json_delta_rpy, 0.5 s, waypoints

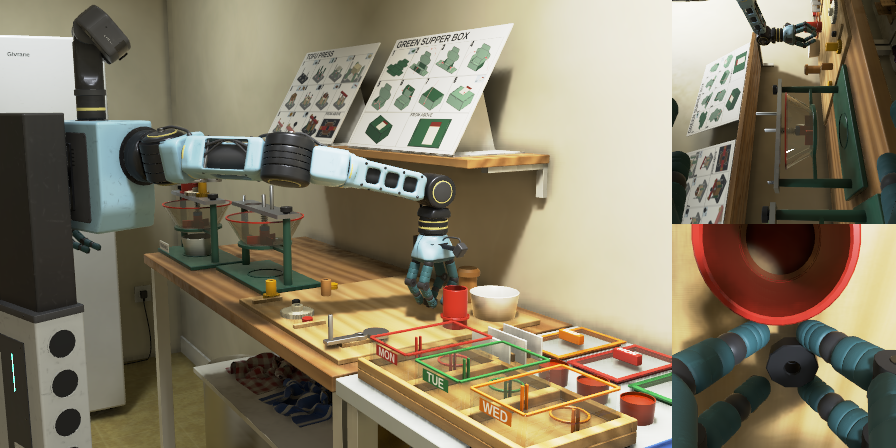R 399 -654 56, 0 0 -100, -97 25 0, 14, tips 19 -15 131, 19 15 131, -19 16 131, -19 -16 131. L 164 235 155, 21 -98 3, 3 -3 -100, 112, tips 19 66 131, 19 -66 131, -19 -66 131, -19 66 131. Base. Camera -824 -1454 448, 75 65 -16, 65 -76 -1

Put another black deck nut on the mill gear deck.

{"right": {"position": {"x": 0.0, "y": 0.0, "z": 0.1}, "grip": 0.00, "thumb": {"thumb_x": 0.0, "thumb_y": 9.6, "thumb_z": 0.0}, "index": {"index_x": 0.0, "index_y": -9.4, "index_z": 0.0}, "middle": {"middle_x": 0.0, "middle_y": -8.9, "middle_z": 0.1}, "ring": {"ring_x": 0.0, "ring_y": 9.3, "ring_z": 0.1}}, "left": {"position": {"x": 0.1, "y": 0.1, "z": 0.0}}, "base": {"forward": 0.1, "left": 0.0, "turn_left": 0.0}}
